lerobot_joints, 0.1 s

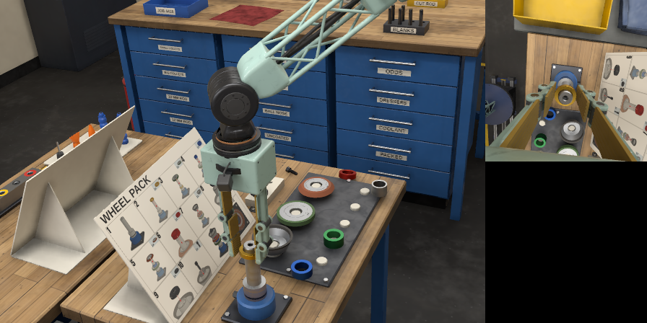R joints -35 44 79 0 56 126, 770 522 179, 1 0 -100, 100 -1 1, 48. Torso joints 145. Camera 239 1397 977, 44 -74 -50, -88 -46 -9
{"j1.pos": -35.3, "j2.pos": 44.3, "j3.pos": 78.9, "j4.pos": -0.3, "j5.pos": 56.5, "j6.pos": 126.2, "grip.pos": 27, "t1.pos": 145.4}

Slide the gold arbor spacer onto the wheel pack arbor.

{"j1.pos": -35.3, "j2.pos": 45.9, "j3.pos": 80.3, "j4.pos": -0.1, "j5.pos": 53.7, "j6.pos": 126.1, "grip.pos": 21, "t1.pos": 145.3}
